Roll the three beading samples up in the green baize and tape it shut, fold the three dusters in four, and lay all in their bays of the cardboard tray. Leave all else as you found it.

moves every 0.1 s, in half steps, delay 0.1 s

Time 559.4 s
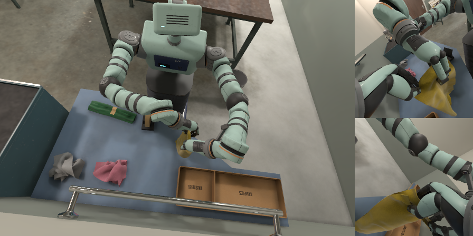C564 R536658306513598486599486495000t513536602i518547605m504548604e450644351 L535653291502598517600500492000t513465603i517453604m503454604e584640338

R550508497 L550510497
R544514497 L542514497
R535520498 L533520497
R515522499 L514522501
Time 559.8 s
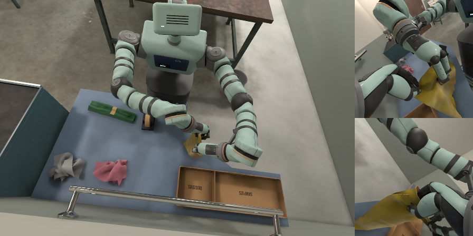C564 R547661305513598486599486495000t513536602i518547605m504548604e461644350 L546657289502598518600500492000t513465603i517453604m503454604e591642339

R493524505 L493524505
R472526506 L472526506
R459528507e459522499 L459528507
R455526508 L455526508
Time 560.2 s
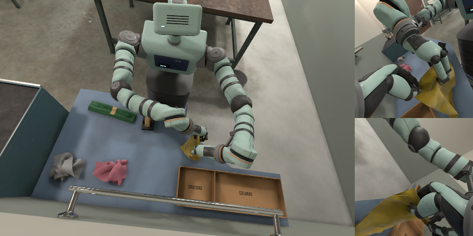C564 R544668305514598485599485495000t513536602i518547605m504548604e459648350 L543663289502598518600499492000t513465603i517453604m503454604e592646339

R455522508 L455522508
R455520508 L455520508
R453516508 L453518510
R451516510 L451516510
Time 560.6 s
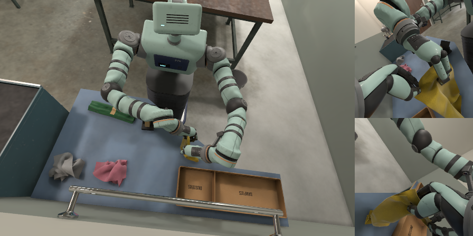C564 R535673306514598485599485495000t513536602i518547605m504548604e449653351 L534669290502598518600499492000t513465603i517453604m503454604e588650339

R449514509 L451514510
R451514508 L453512508
R453514508 L455512508
R455512508 L455512508
